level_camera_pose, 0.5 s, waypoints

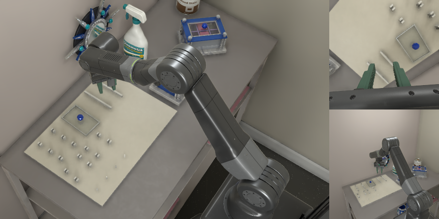R -110 1282 930, 0 100 0, -93 0 -36, 37. Base. Camera 1445, 6 83 55, 100 -8 0
R473821483500600500407500464037 B500500500

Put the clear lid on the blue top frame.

R449830471500600500413500450037
